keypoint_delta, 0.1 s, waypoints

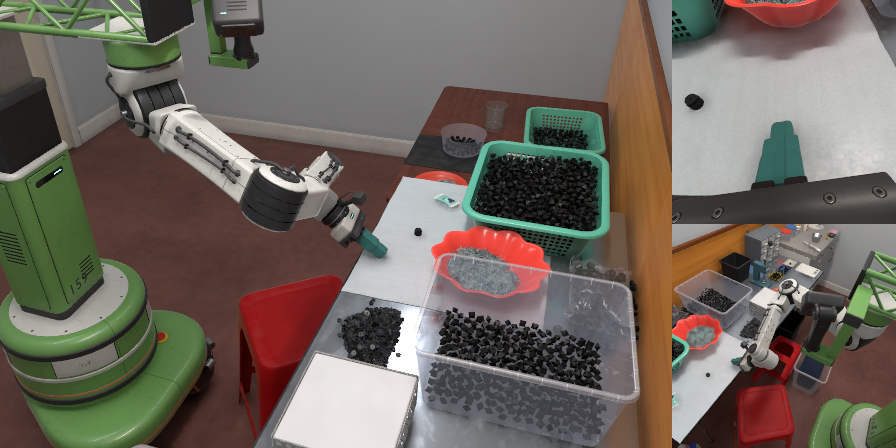R 85 864 1167, 74 64 -19, -24 0 -97, 0. Camera 1606, -1 56 83, 100 2 0

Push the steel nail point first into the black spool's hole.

R500498500504501515496501484
